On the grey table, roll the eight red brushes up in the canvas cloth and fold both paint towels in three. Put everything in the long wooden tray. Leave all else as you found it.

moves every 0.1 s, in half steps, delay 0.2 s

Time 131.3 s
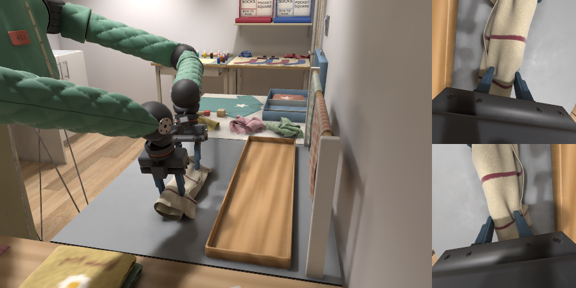C523 R472614449512597522597493479042e381510357 L480614484502597475403507521042e465552623

hold
hold
L498496502
hold
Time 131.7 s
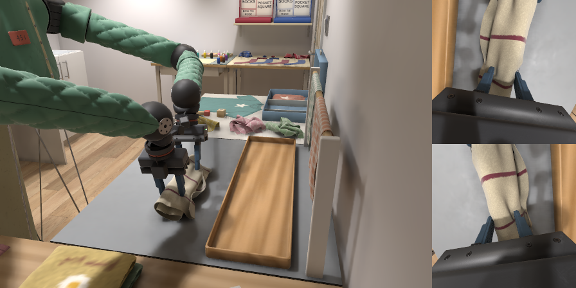C523 R472614449512597522597493479042e381510357 L480614484502597475403507521042e465552623

hold
hold
hold
hold
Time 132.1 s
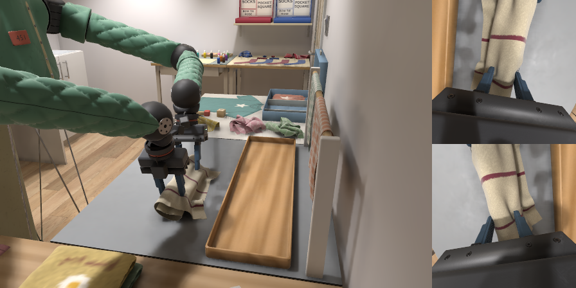C523 R472614449512597522597493478042e381510357 L480614484502597475403507521042e465552623

hold
hold
hold
hold
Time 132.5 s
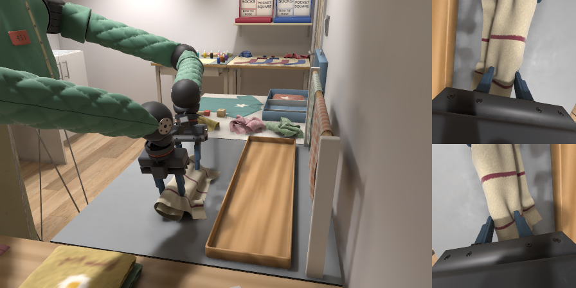C523 R472614449512597522597493478042e381510357 L480614484502597475403507521042e465552623

R498496502500500500504
hold
hold
hold
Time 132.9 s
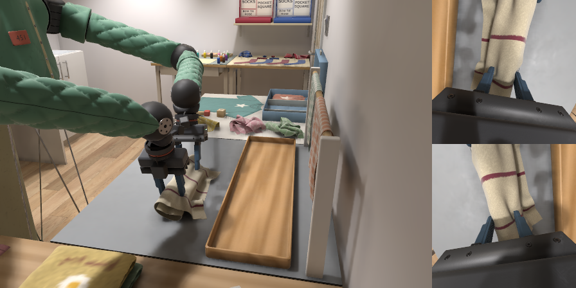C523 R472614449512597522597493479042e381510357 L480614484502597475403507521042e465552623

hold
hold
hold
hold
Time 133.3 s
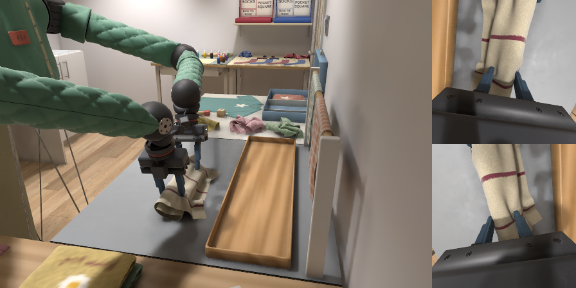C523 R472614449512597522597493478042e381510357 L480614484502597475403507521042e465552623

hold
hold
hold
R498492502 L498492500
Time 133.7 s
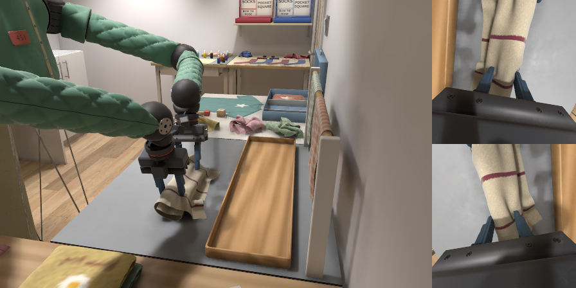C523 R472614449512597522597493478041e381510357 L480614484502597475403507521042e465552623

R498484500 L500484500
R500476498 L500476498
R500470498 L500470496
R502466496 L500466494
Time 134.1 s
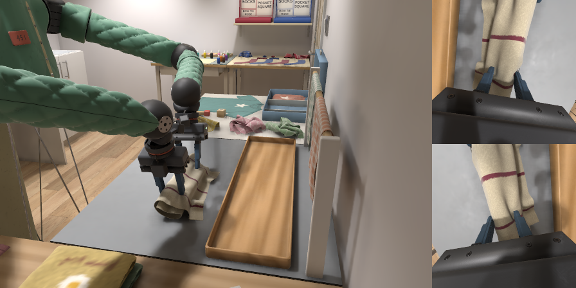C523 R472611448512597522597493478041e380510357 L480611483502597475403507521042e465551623

R502466494e502488500 L502466494
R502468492e502488500 L502468492
R502474492 L502474490
R506478486 L506478486
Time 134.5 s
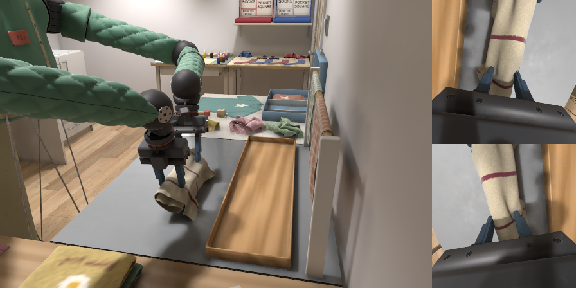C523 R473605447512597522597493479041e378507356 L481605482502597475403507521042e466548621

R510482482 L510482480
R514486474500500500504 L514486472
R516488468500500500504 L516488468500500500495
R512490478 L512492480
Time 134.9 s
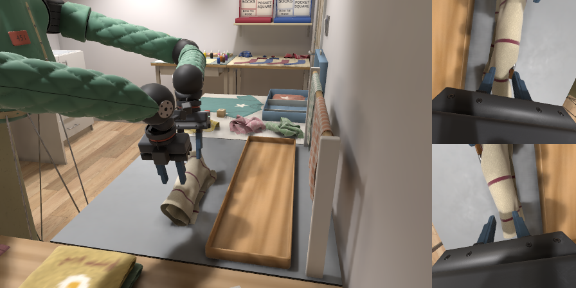C523 R475602443512597522597493478036e376506355 L483602477501597475403507521037e467547617

R504494492
R498496504498500500495 L498496504498500500495
hold
R498496504500500498495 L498496502500500500495
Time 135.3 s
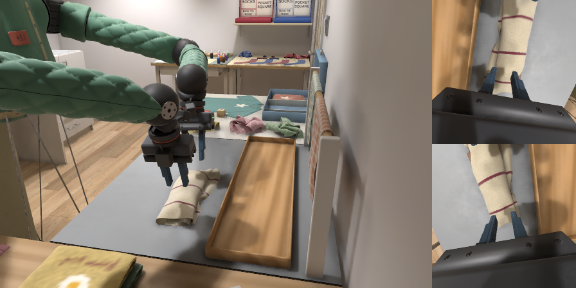C523 R477602439511597522597493478025e375506355 L485601474501597475403507521026e468546614

hold
R498498500500500500495 L498498500500500500495
hold
R498496502500500500495 L498496504500500500495
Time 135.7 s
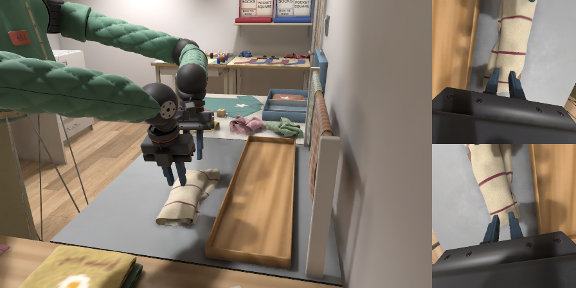C523 R477602439512597522597493479015e375506355 L485601474501597475403507521016e468546614

L498496504
R498496502500500500497 L498496502500500500497
hold
R498498502500500500497 L498498502500500500497
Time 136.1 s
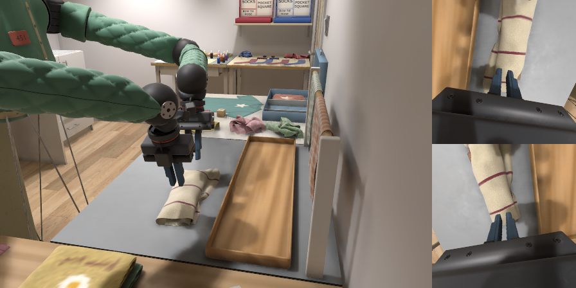C523 R477601439512597522597493479004e375506355 L485601474501597475402506521006e468546614

hold
R500498502500500500512 L500498502500500500513
R504498504500500504500 L504498502500500502500
R510500504502500508516 L510502504502500508517
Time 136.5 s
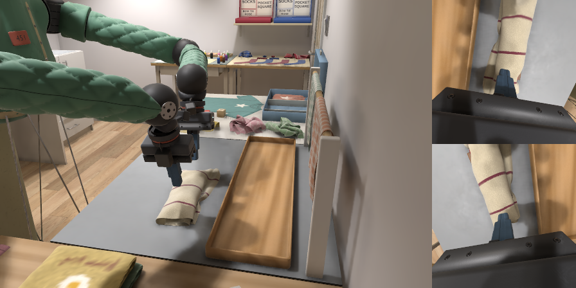C523 R477602439512597522597493478000e375506355 L485602474501597475402506521000e468546614

R518504506504500512500 L518506506502500512500
R524510506504500518506 L524508506504500518506
R528512506504500522500 L530510506504500522500
R532512506504500524506 L534512508504500524506
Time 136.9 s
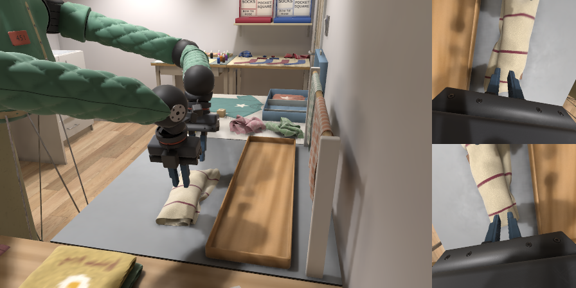C523 R481603440503597524598502478022e381507357 L488603475493597477402498521023e468547612

R534512506506500526500 L534514508506500524500
R534512506506500526506 L534512508506500524505
R534510508506500524500 L534510506506500524500
R532510508504500522504 L532510508504500522504
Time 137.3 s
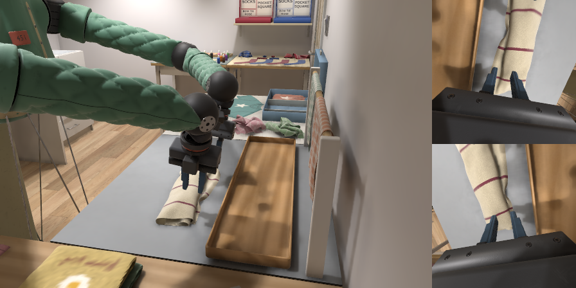C523 R489607441484594529595523479034e393509364 L497607476473595481405477521034e468549607

R526508506504500520500e562516542 L526510508504500520500
R520506504502500516500 L520508508504500516500
R514502504502500510500 L512504504502500510500
R506500504 L506498502502500504500
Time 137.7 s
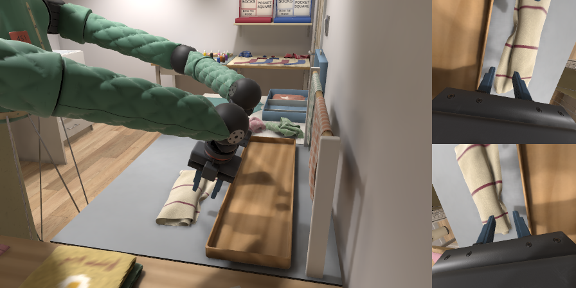C523 R494609442472591531591535480038e404511370 L502609477461591484409465520038e467551601

R500498502500500502500 L500498502
R498496502498500500503 L498496502500500500503
R498496502500500500503
R500496502500500500503
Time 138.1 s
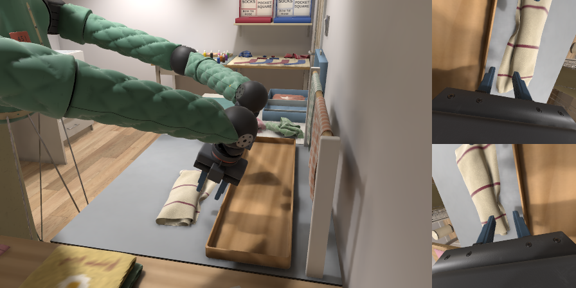C523 R495610442470590532591537480038e405512372 L503610477460590484409463520041e467551599

hold
hold
hold
hold
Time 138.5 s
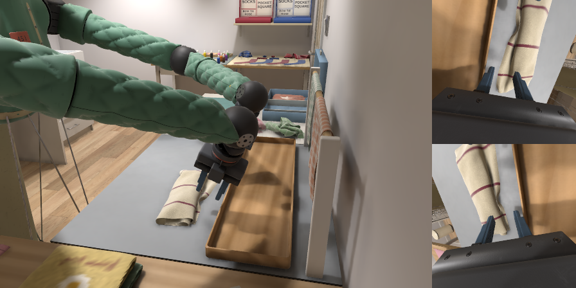C523 R495610442470590532591538480041e406512372 L503610477459590484409463520041e467551599

hold
hold
hold
R496496502
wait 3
L498496504500500498500
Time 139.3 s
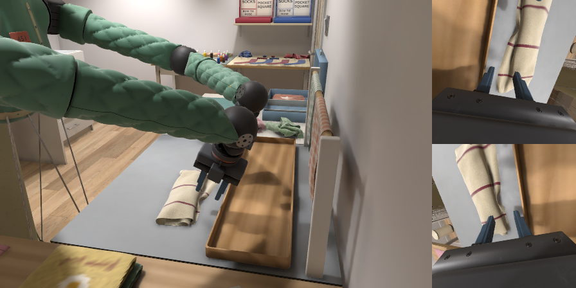C523 R495610442470590532591537480041e405512372 L503610477459590484409463520041e467551599

R498496500500496498500 L498498506502502494497
R498496500500492496500 L498498508504502490500
R498496502502490494500 L496498510504502486500
R498496502502488494500 L496498514504504482500
R496498502502484492500 L496500518506504478500
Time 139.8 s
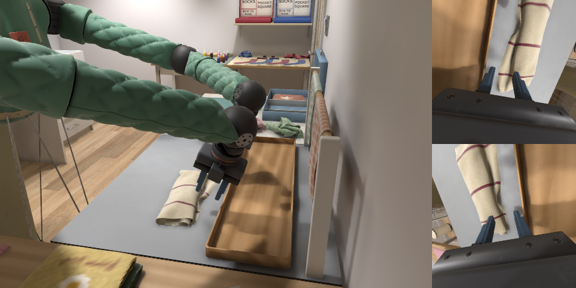C523 R495610442470590531592536483041e405512371 L503610478464592486408467520038e468550601

R496498502502480492500 L496500518508502478500
R496498500502478490500 L496502516508502478497
R498496500502476490500 L496502514506502478500
R498496500504474488503 L496502514506502480500
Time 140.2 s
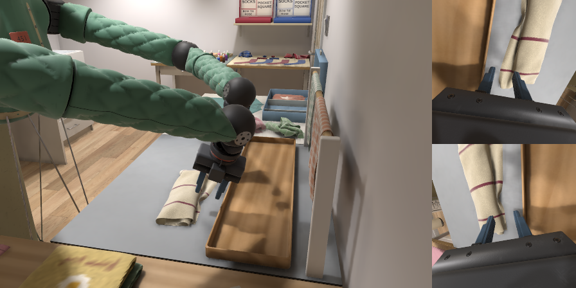C523 R495610442471591529595531495041e404512371 L502611481477597491404480521035e469546605

R496496502504472488500 L496500514506502484500
R496498500502470488500e510504508 L496502510504502488500
R496498500502468488500 L494502508502500492500
R498496502502466486500 L496502506502500494497
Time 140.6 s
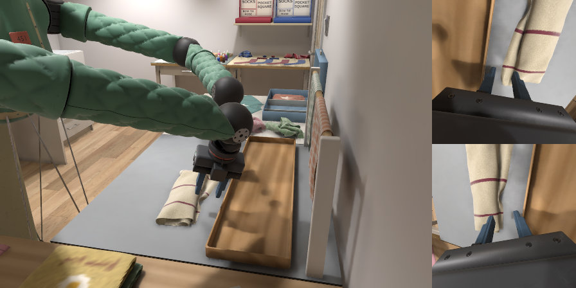C523 R494610441474593526596523515044e404512370 L502612484491599496403492522035e469543607

R496498500502466486500 L496504506502500494497
R496496500502466488500 L496504504502500496497
R496498500502466488503 L494506504502500496500
R498498502502464486500 L494506504502500496500
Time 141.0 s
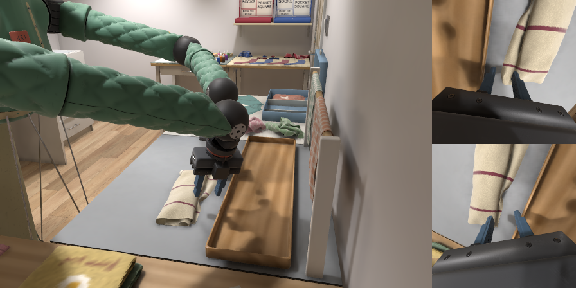C523 R494610441477595522592514538044e403512370 L502613485495600497402496522032e469543608

R496498500500464488500e508502506 L496506504502500496500
R496496500500466488500 L496506506502500496500
R496496500500466488500 L496504504
R496498500500466488500 L496504504500500496500
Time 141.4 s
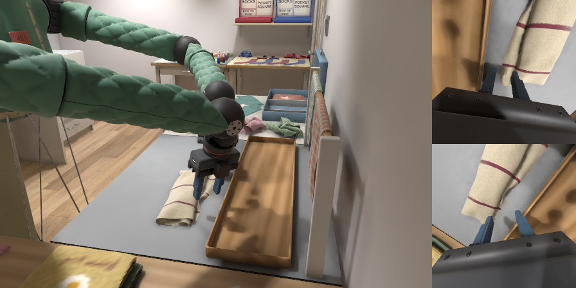C523 R494610441480597517580505560047e402512369 L501615485498600499402498522032e469543608

R496498500498468490503 L496504504
R496498500498470490500 L496504504502500498500
R496496500498470490500
R494498500496472490500e508502506 L498500502
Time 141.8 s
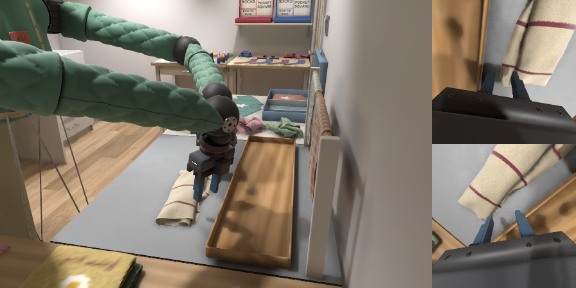C523 R493610440485598512561499579050e401512369 L500617485500600500402500522032e469543608

R494498500496474490500
R496498500496478492500
R496500500496480494500
R496498500496482492500
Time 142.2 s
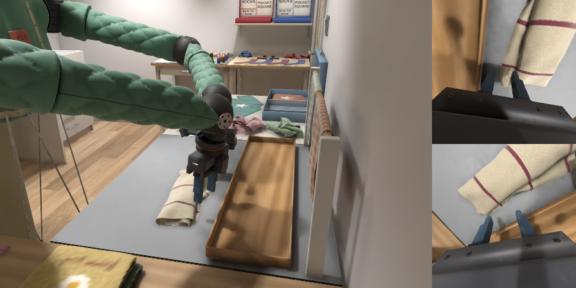C523 R493611440490599508546498589050e400511368 L500617486500600500402500522032e469543607

R494502500496486492500
R490508500494488492500
R488518502494488492500
R488522500494488490500
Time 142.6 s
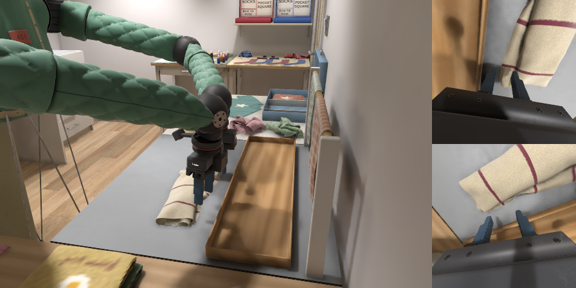C523 R492612439494600504536498593050e399511367 L500617486500600500402500522032e469543607

R490520500496490492500e506508504
R492514500496494494500
hold
hold
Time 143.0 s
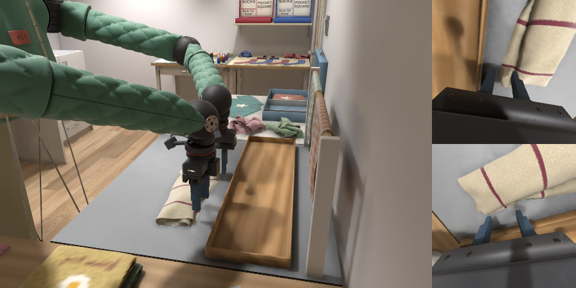C523 R490616439499600501529499596050e398512367 L500617485500600500402500522032e469543607

R498496502 L498496502
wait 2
R496498502 L498498502
R496500500500500500497 L498500502
R494504500500500500497 L498504502
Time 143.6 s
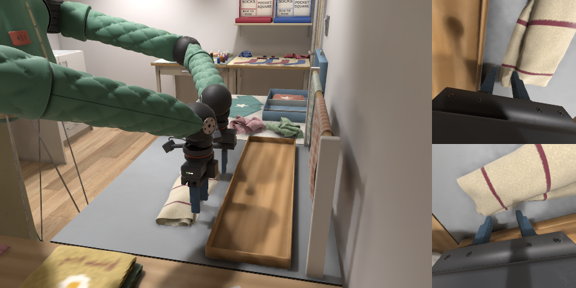C523 R490617439500600500529500596050e398512366 L500617486500600500402500522032e469543607

R492506498500502500500 L498506502
R490508498 L496510502
R490510498500502500500 L496510502
R492510500 L496512502
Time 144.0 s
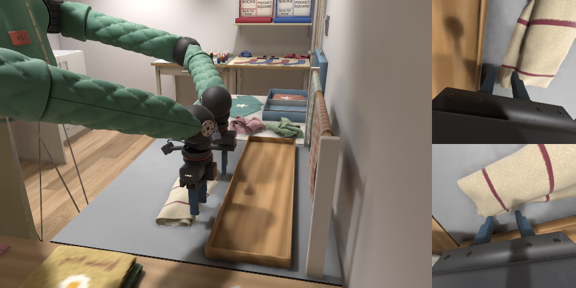C523 R489619438500600500529500596047e397513366 L500619486500600500402500522032e469544607

R494510500 L498510502
R496508502 L496508502
R496510502500500500497 L496506502
R496508502500500500496 L498504502
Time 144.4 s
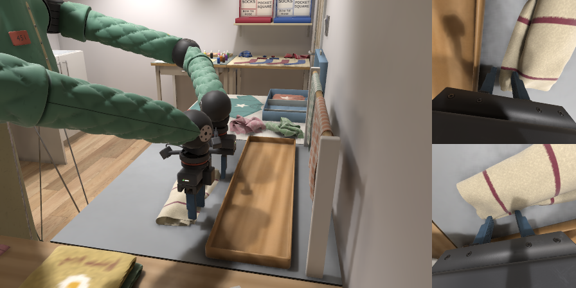C523 R488621438500600500530500595047e397514366 L500622486500600500402500522032e469546607

R496506502500500500509 L498502502
hold
hold
hold
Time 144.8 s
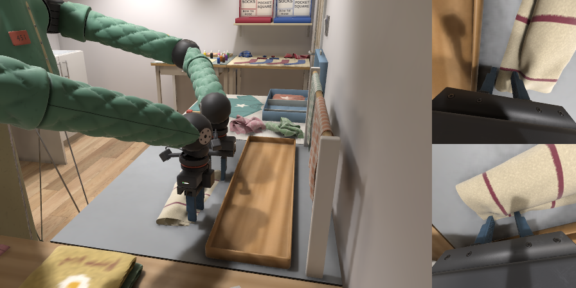C523 R487623438500600500530500595046e397514366 L500623486500600500402500522032e468546607

hold
hold
hold
R498502502500500498496 L498498502500500500497
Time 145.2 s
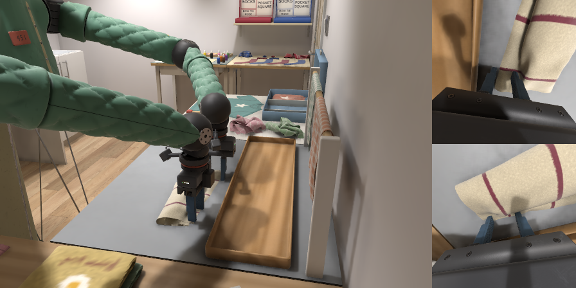C523 R488623438500600500530500595046e397514366 L500623486500600500402500522032e468546607

hold
hold
hold
R498504502502500500497
hold
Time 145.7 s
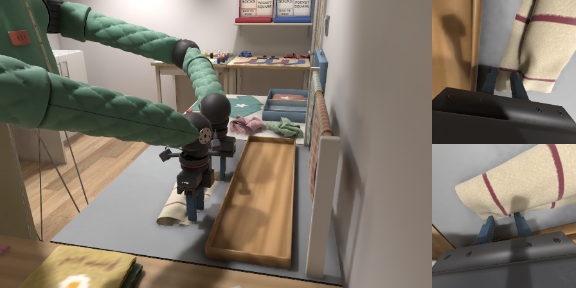C523 R488623438500600499530501595039e397514366 L500623486500600500402500522029e468546607

R498502502502500500497 L498498502500500498497
hold
R498504504502500498496 L496498502500500500497
hold
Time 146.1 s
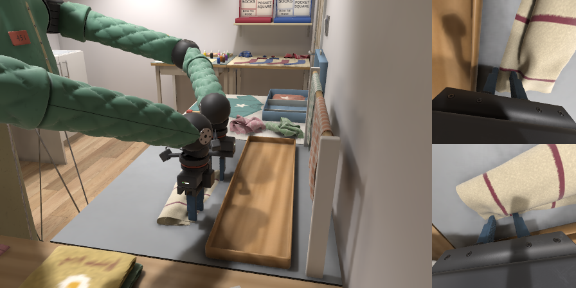C523 R488623438500600500530500595037e397514366 L500623486500600500402500522026e468546607

R496502504500500500494 L496498502498500500496
L496498502
R498504504502500498496 L494498504500500500497
R498502502502502498500
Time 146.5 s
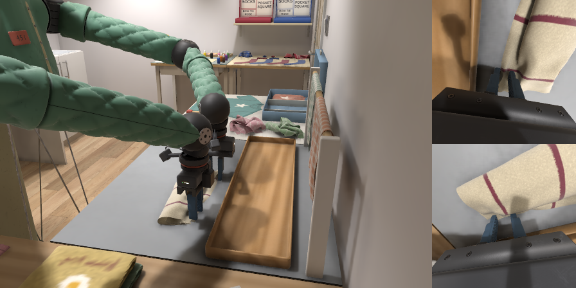C523 R487623438500600499530501595028e397514366 L499623486500600500402500522019e468547607

R498502502502502500494 L494496502500500500497
hold
R498504504500500498495 L496498502500500500497
L496498504
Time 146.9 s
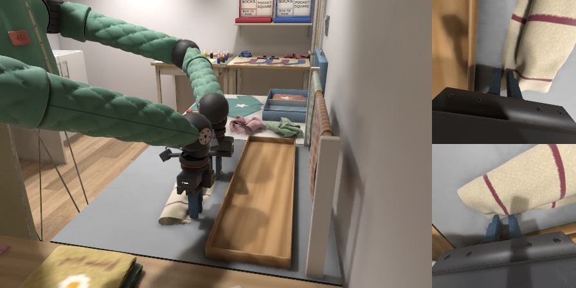C523 R487623438499600500530500595018e397515366 L498623486500600500402500522013e468547608

R498502504500500500496 L494498504500500498497
R498504504502500500500
R498504504502500500497 L496496502
L496496502
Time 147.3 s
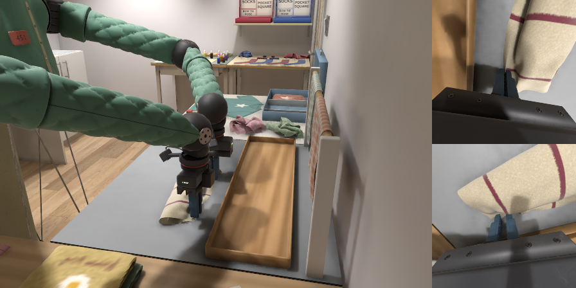C523 R488623438500600499530501595011e397515366 L498623486500600500402500522003e468546608

R496504502500500498495 L494498502500500500495
hold
L494498502
hold
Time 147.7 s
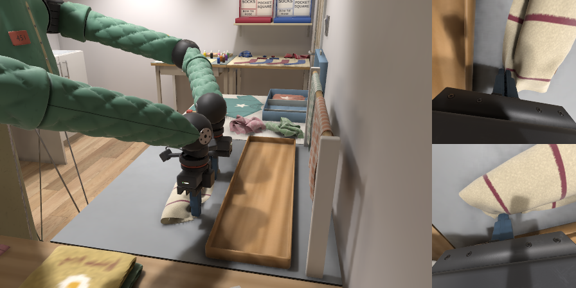C523 R488623438500600499530500595000e397515366 L497623486500600500402500522002e468547608

L496498502
hold
hold
hold
hold
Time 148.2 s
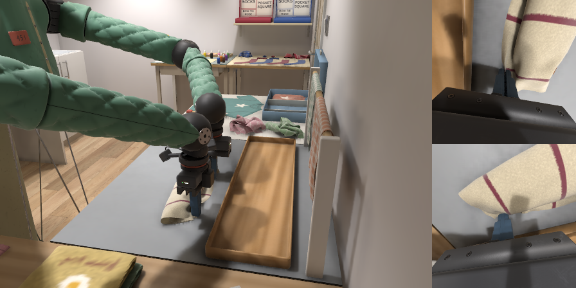C523 R488623438501600499530500595000e397515366 L497623486500600500402500522002e468547608

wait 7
R500496502502500500507 L500494502
R502490502502500500513 L502490502
R506480500500500500500 L506484500
R508470500500500500520 L506480500
